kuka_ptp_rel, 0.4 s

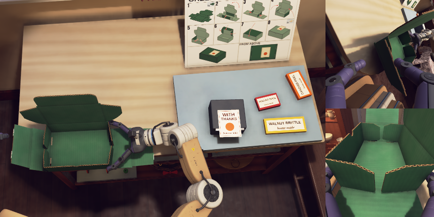R joints 72 44 -56 76 -66 43 124, 468 -144 42, -4 95 -31, 100 4 0, 126, tips 0 -86 139, 0 86 139. L joints 124 62 -114 102 -29 35 -128, 489 208 120, 26 -80 -54, -32 -60 74, 50, tips 0 34 146, 0 -33 147. Torso joints 276. Base. Camera 65 -317 1389, 37 -2 -93, -3 -100 1

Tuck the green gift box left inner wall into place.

R: PTP_REL {A1 0.00, A2 0.13, A3 0.26, A4 0.38, A5 -0.02, A6 -0.12, A7 0.28}
R: SET_thumb({thumb_x 0.0, thumb_y -1.5, thumb_z -1.1})
R: SET_index({index_x 0.0, index_y 2.1, index_z -1.5})
L: PTP_REL {A1 -7.18, A2 -2.18, A3 -3.98, A4 -4.54, A5 10.18, A6 1.45, A7 -3.24}
L: GRIP(50.1)
SET_torso({t1 -1.0})
